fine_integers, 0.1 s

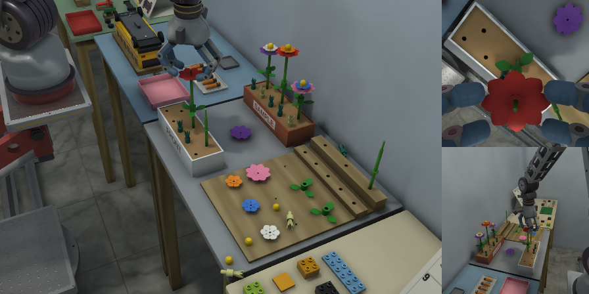R 601 -266 209, -1 1 -100, 70 -71 -2, 46, tips 18 -31 131, 18 31 131, -18 31 131, -18 -31 131. Base. Camera 282 -1105 734, 33 69 -64, 90 -43 0
60076,-26576,20904,-28924,-11890,84,4638,1822,-3143,13070,1842,3096,13064,-1842,3072,13071,-1842,-3105,13085,0,0,0

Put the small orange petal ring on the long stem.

60076,-26575,21704,-28924,-11889,84,4613,1823,-3083,13068,1842,3150,13063,-1842,3064,13067,-1842,-3062,13082,0,-1,0
